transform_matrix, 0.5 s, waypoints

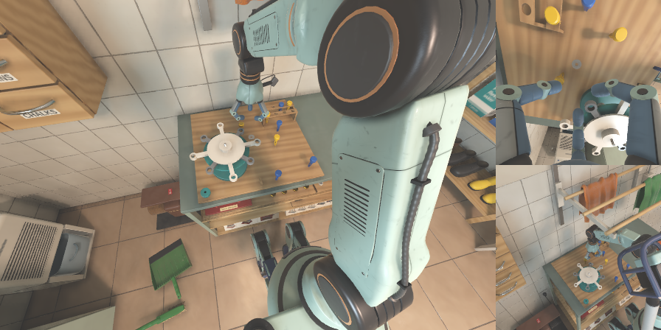R 506 71 148, 1 0 -100, -95 30 -1, 47, tips 0 -36 138, 26 15 133, -25 15 133. Base. Camera 53 193 596, 48 -12 -87, -25 -97 0
matrix: -0.304 -0.953 0.005 0.506 -0.953 0.304 -0.002 0.071 0.000 -0.006 -1.000 0.148; gripper: 0.047; thumb: 0.000 -0.036 0.138; index: 0.026 0.015 0.133; middle: -0.025 0.015 0.133
base: 0.000 0.000 0.000

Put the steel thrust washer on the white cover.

matrix: -0.312 -0.950 0.005 0.516 -0.950 0.312 -0.002 0.062 0.000 -0.006 -1.000 0.071; gripper: 0.040; thumb: 0.000 -0.028 0.133; index: 0.023 0.013 0.133; middle: -0.023 0.013 0.133
